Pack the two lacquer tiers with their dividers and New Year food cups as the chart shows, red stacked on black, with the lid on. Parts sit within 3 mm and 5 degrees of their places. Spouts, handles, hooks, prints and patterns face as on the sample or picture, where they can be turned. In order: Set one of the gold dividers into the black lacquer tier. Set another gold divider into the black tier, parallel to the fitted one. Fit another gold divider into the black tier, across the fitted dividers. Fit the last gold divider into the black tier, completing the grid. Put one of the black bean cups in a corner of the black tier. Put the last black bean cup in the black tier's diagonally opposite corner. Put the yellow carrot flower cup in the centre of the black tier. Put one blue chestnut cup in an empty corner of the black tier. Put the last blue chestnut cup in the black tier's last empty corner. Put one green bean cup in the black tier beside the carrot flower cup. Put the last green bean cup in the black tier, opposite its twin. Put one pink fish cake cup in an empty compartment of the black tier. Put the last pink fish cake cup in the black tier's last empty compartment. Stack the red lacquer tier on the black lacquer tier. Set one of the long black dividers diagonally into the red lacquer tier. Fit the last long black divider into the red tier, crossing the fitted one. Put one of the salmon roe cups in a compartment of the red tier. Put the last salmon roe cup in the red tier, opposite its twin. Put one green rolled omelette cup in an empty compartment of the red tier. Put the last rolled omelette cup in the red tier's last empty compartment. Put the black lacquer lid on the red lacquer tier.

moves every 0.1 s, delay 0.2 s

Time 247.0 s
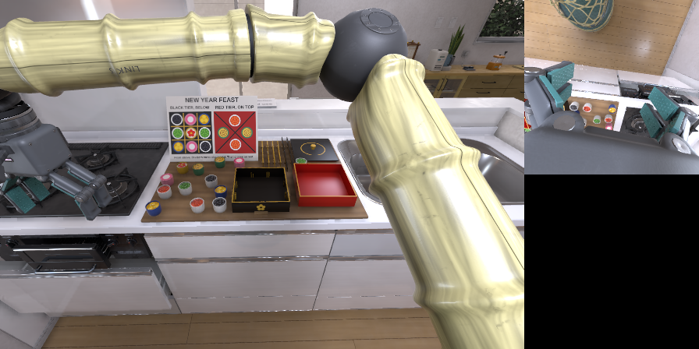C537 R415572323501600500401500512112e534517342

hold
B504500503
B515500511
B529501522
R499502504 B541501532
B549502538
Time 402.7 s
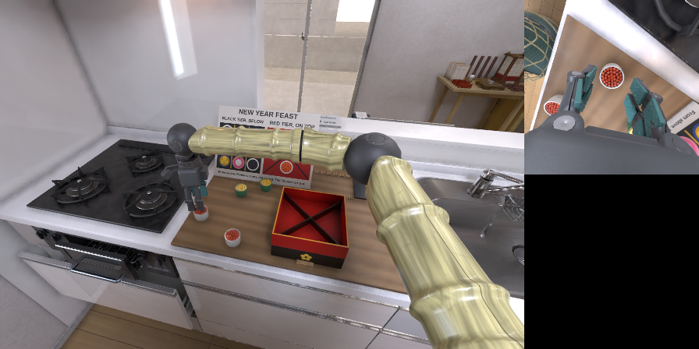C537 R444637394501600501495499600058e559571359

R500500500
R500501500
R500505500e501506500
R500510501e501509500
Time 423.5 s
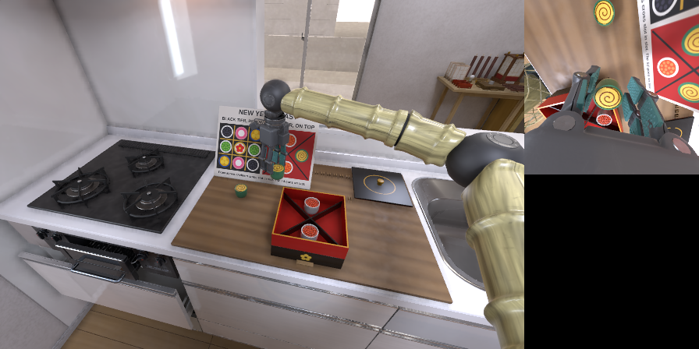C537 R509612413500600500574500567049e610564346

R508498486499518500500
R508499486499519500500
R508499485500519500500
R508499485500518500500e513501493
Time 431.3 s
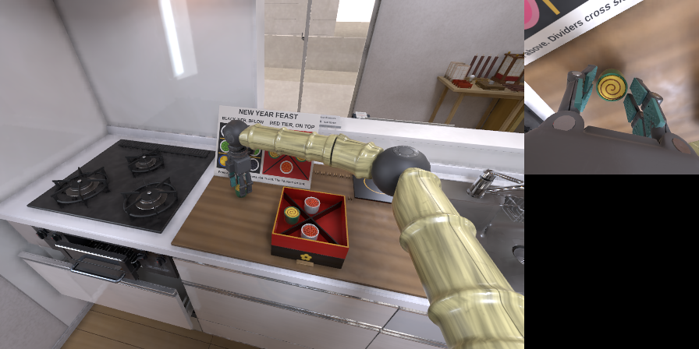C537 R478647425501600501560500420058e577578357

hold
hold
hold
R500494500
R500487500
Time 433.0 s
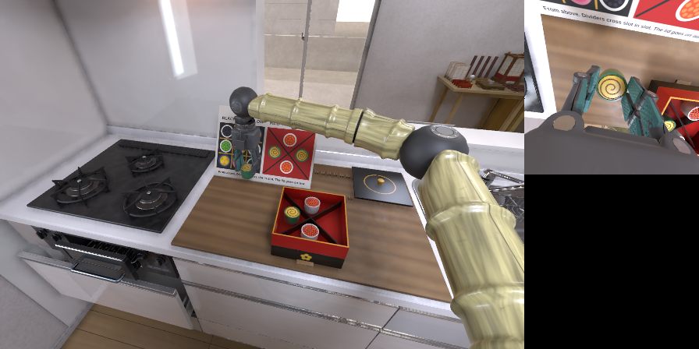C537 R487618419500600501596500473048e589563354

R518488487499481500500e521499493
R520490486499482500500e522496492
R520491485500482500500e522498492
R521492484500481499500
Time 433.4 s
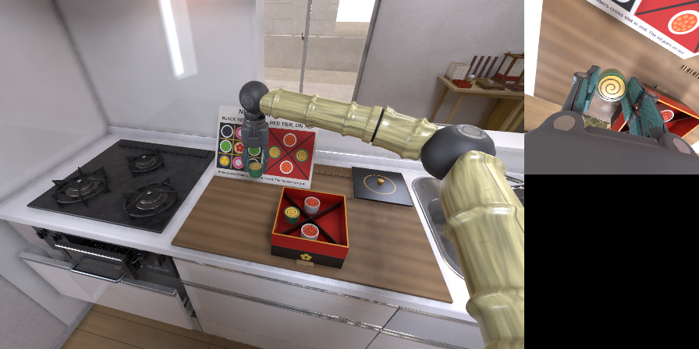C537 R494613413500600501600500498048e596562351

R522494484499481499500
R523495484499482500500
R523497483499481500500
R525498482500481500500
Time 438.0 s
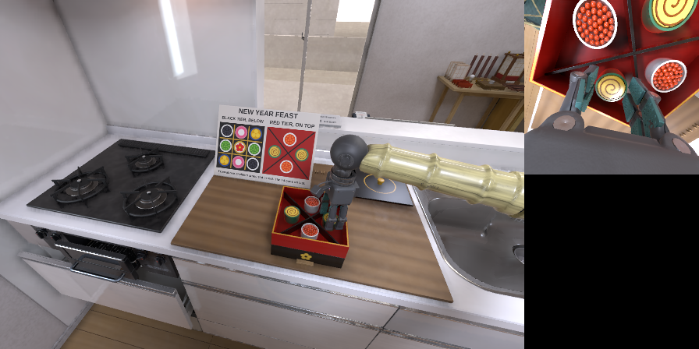C537 R551632373500600500495500600053e656577312

R506476505500500500489
R517477516e503493496
R528482526
R534489532
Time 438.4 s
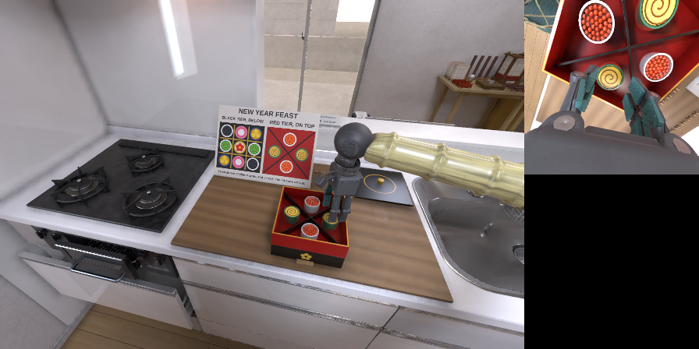C537 R554624375500600500494500600049e656574311

R536493535
R537495536e502499497
R537496535500501499500e501502499
R537497535
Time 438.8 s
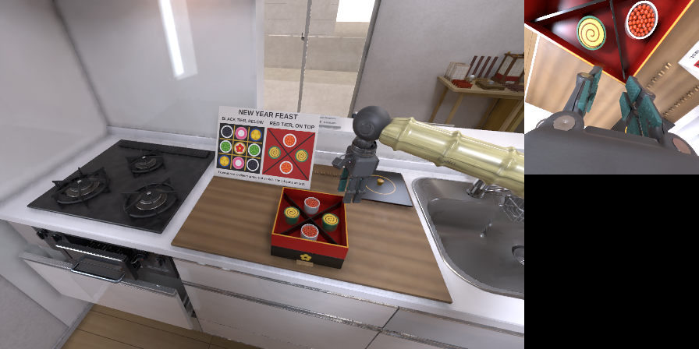C537 R569620389500600500495500600042e658572308

R537499536
R537501535
R537500535
R538502536e495504506
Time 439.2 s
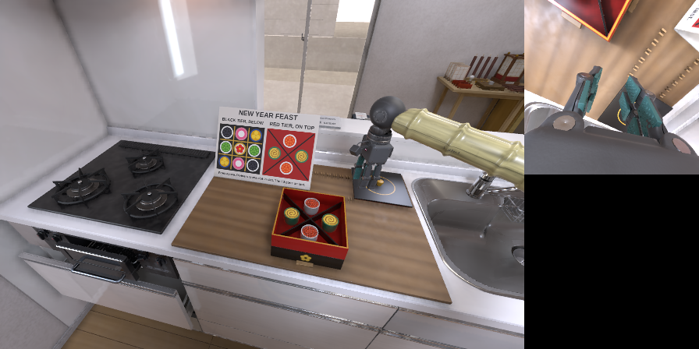C537 R587620407500600499496501600042e657573309

R537504536
R536507535
R536509535501501499500
R534515534
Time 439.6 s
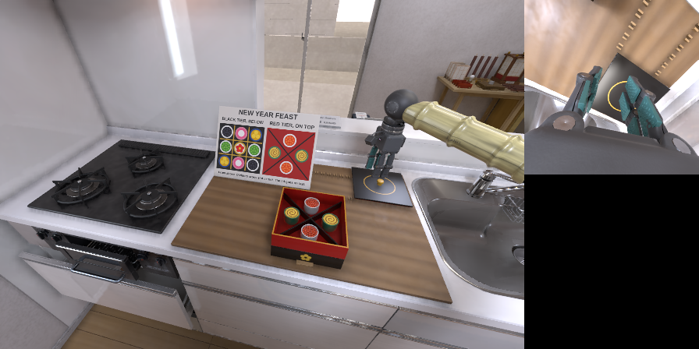C537 R604621422500600499496501600042e654573313

R533520532
R525525525
R517527517
R508522509
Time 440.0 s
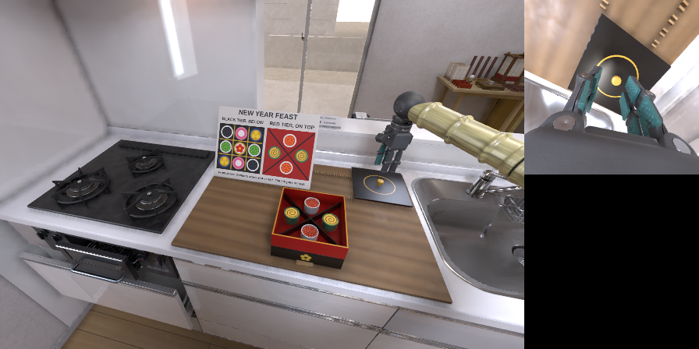C537 R617628435500600499496501600042e650575318

R502514503e499510501
R499506500
hold
hold
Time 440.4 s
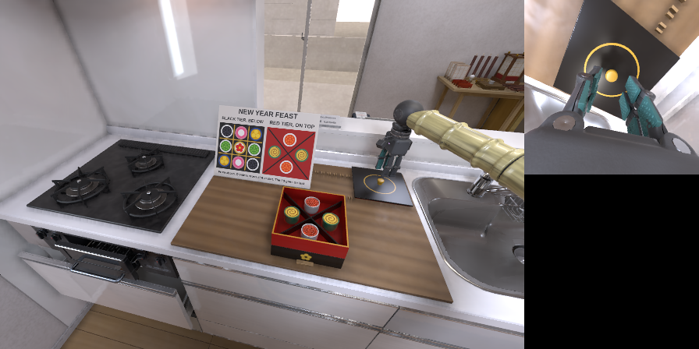C537 R620635438500600499496501600042e647577321

R499500500
R499501500
R500504500
R500509499
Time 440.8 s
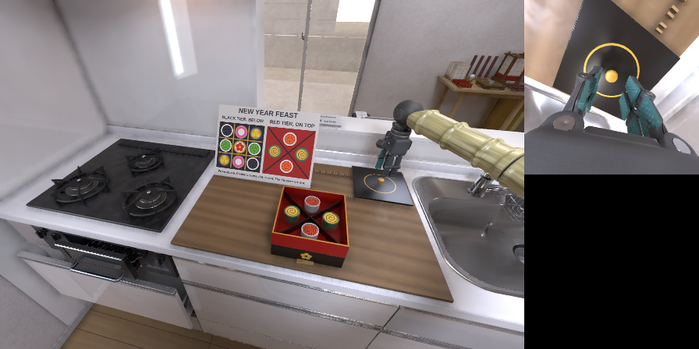C537 R620635438501600500496500600042e647578320

R499515499
R499519499
R499520499
R499518499
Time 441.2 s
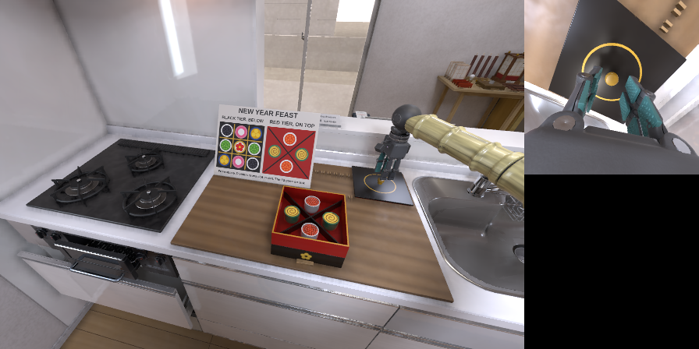C537 R620641438501600500496500600042e647580320

R499514500
R499511500
hold
hold
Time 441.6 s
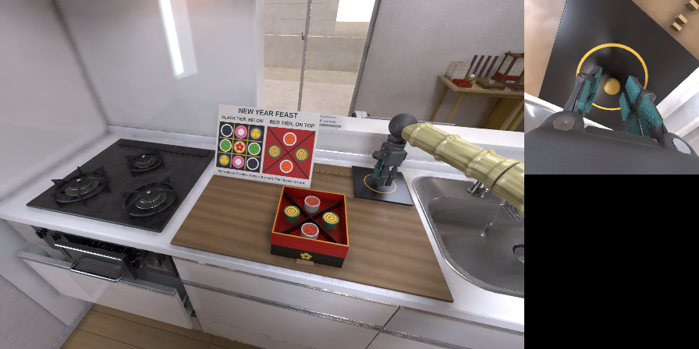C537 R620647438500600500496500600042e647583320

R500499500500500500476
hold
hold
hold
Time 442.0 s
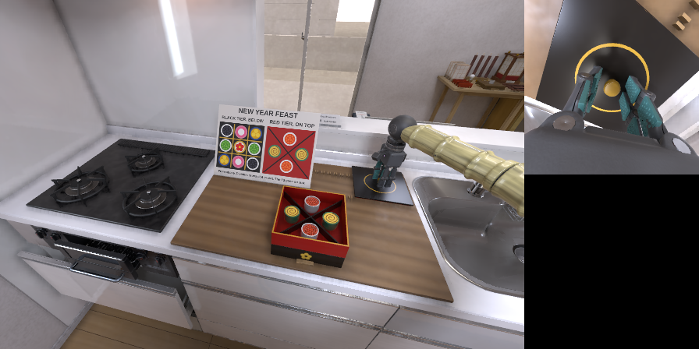C537 R620648438500600500496500600028e647583320

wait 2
R500494499500500500493
R500486499500500500504
R499473499
R496462498
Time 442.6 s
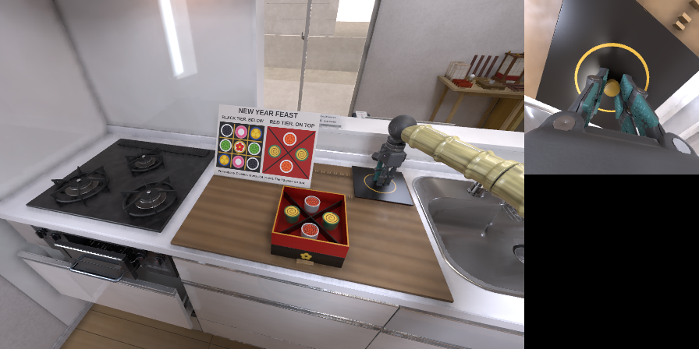C537 R620647438500600499496501600023e647582320

R491451494e503483498
R485447489
R478450484
R471457479
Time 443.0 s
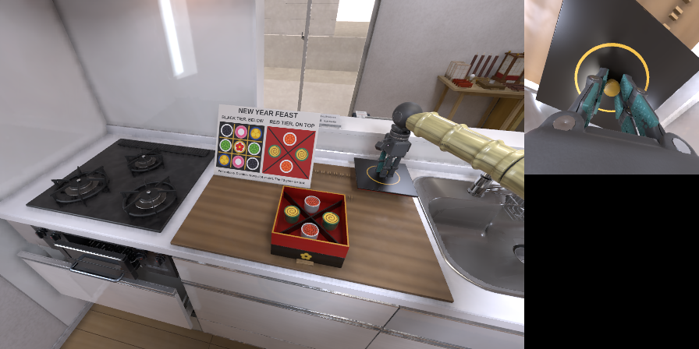C537 R619634436501600500496500600023e648577319

R464464475
R461471473
R458479470e505494494
R455483468e504497495
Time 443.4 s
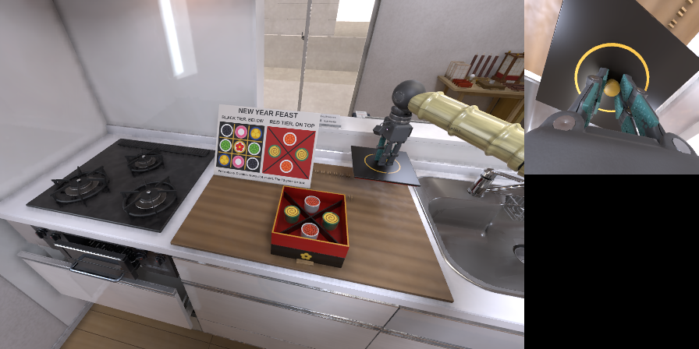C537 R605614426501600500496500600023e652568315

R454489467e503497496
R455492468e502497497
R455495467e500499500
R454498467500499501500
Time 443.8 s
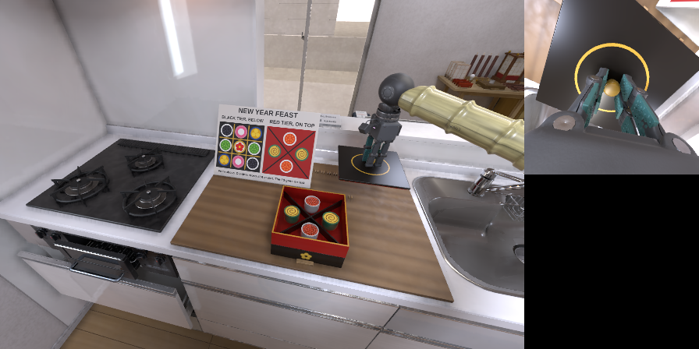C537 R589609414501600500496500600023e653567313

R454499467
R454500467
R454501467e492501509
R453502467
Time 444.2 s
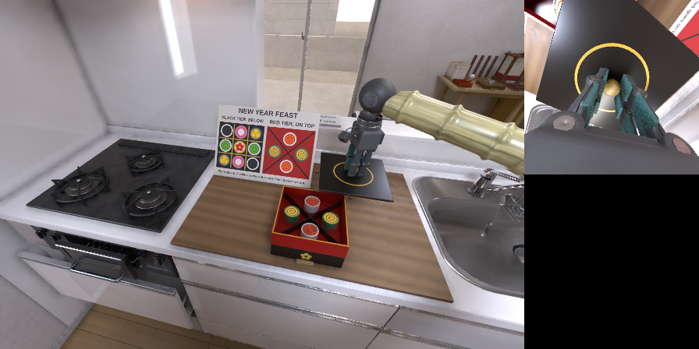C537 R568608399500600501496499600023e652566314

R454504467
R456506468499499500500
R461510472e488504513
R467514477e489508512
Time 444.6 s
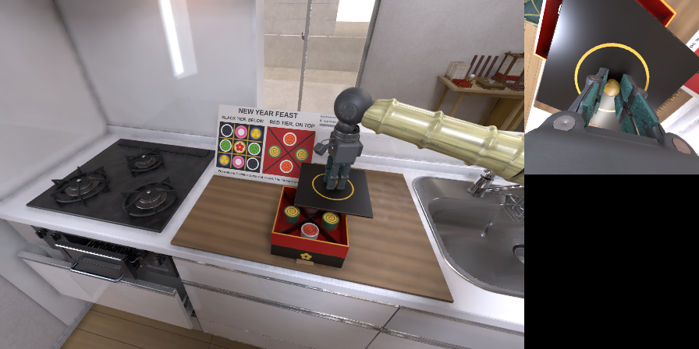C537 R548610384501600501496499600023e648566319

R480515486
R492511494
R498505498
R499501499
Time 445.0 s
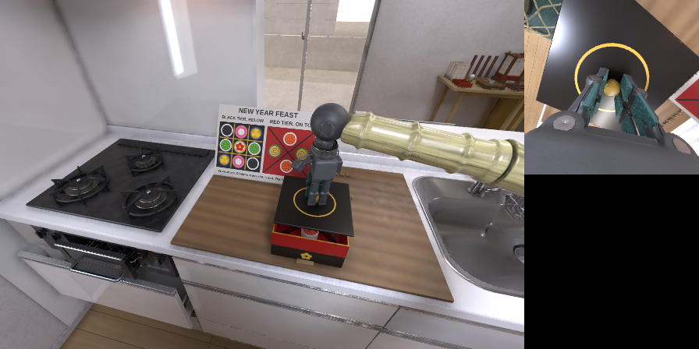C537 R537616376501600500495500600023e645569323

hold
hold
R500502499
R500506500
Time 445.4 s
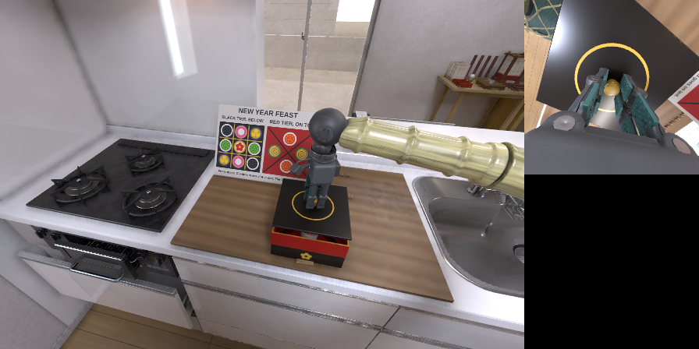C537 R537618376501600500495500600023e645569323

R500508500
R500508500
R500507499
R499505499
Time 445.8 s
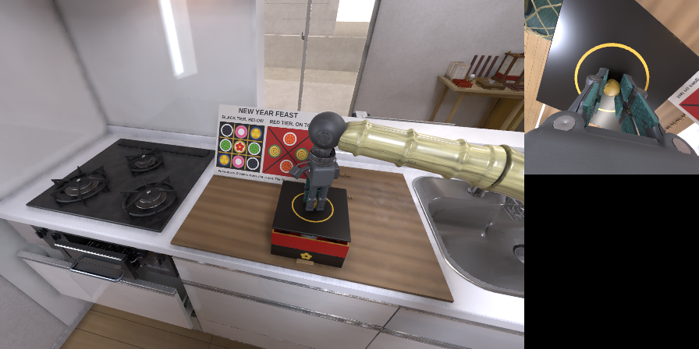C537 R537620376500600500495500600023e645570323

R499504500
R499503500
hold
hold
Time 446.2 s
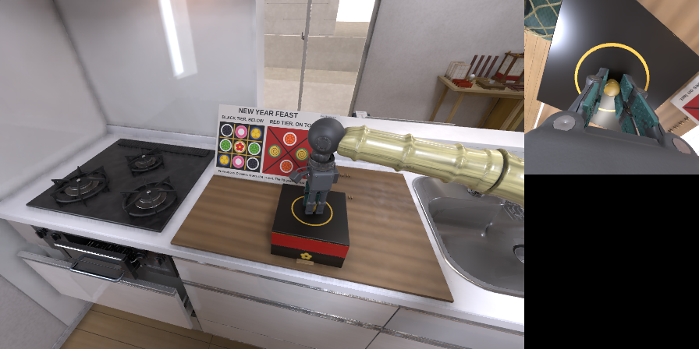C537 R537624376501600500495500600023e645571323

R500501500500500500517
hold
hold
hold
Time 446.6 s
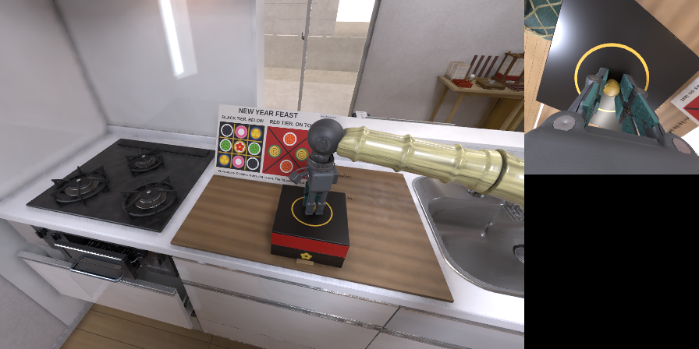C537 R537624376501600500495500600039e645572323

hold
hold
R499494500
R499487500
R500478500e501493499
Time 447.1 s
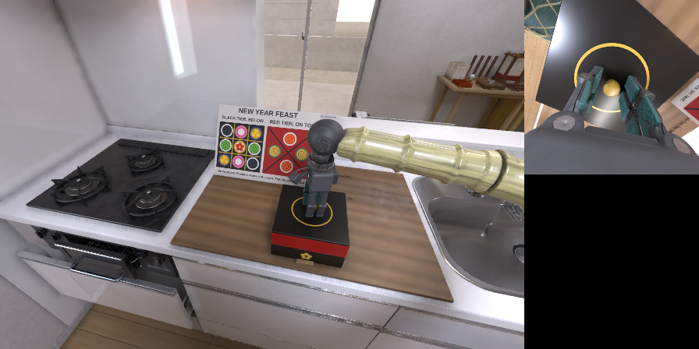C537 R537624376501600500495500600040e645571323

R501471498500500500540e500490499
R503463492e504484495
R506457485e507480491
R511459473
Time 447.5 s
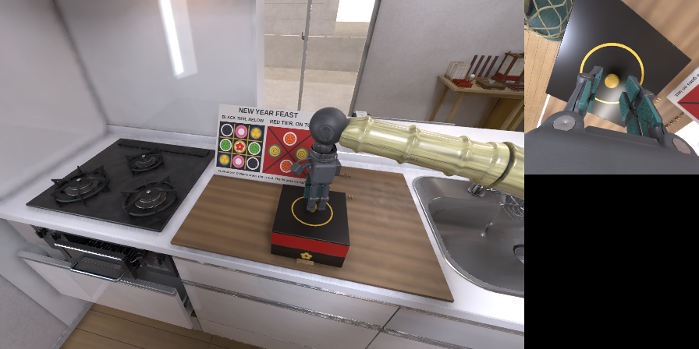C537 R537613375500600500495500600048e645566322

R515466463
R517475462
R515480465
R510487475e512497485
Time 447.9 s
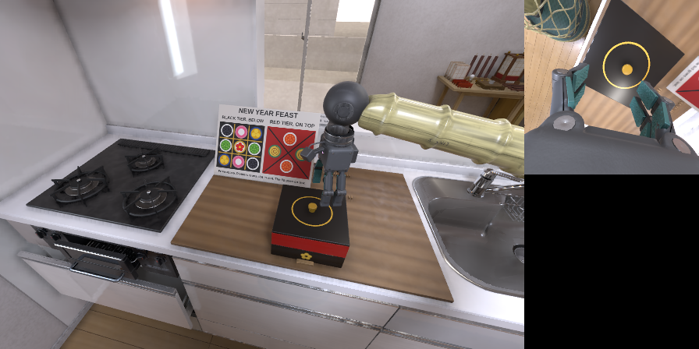C537 R543597363500600501495499600080e653559313

R506492485
R503498494
hold
R499500500
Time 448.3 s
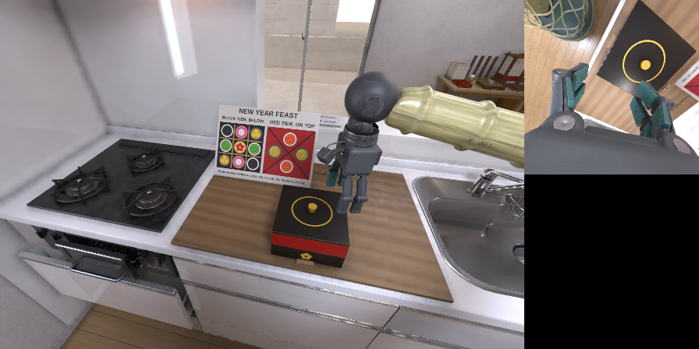C537 R547592354500600501495499600080e656558308

hold
hold
hold
hold
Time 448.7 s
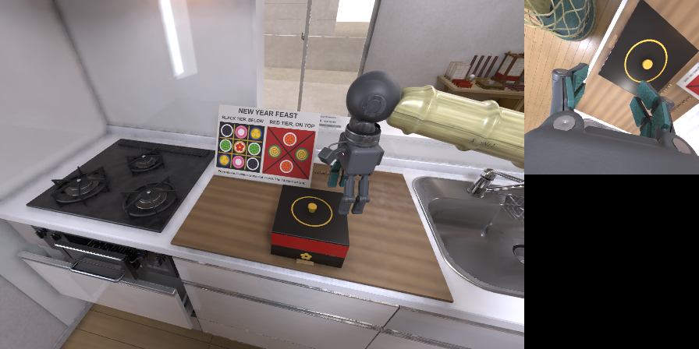C537 R547592353501600500495500600080e657558308

hold
hold
hold
hold
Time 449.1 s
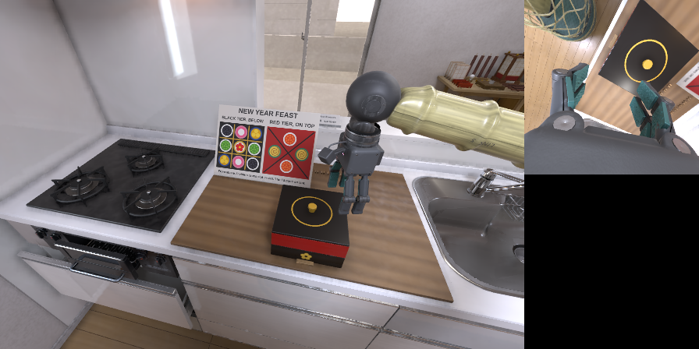C537 R547592353501600500495500600080e657558308

hold
hold
hold
hold
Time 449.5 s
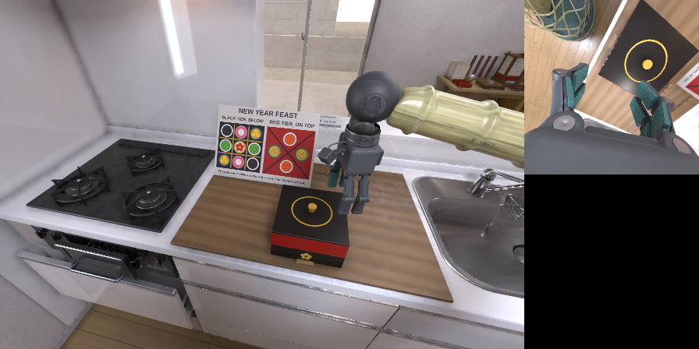C537 R547592353501600500495500600080e657558308

done
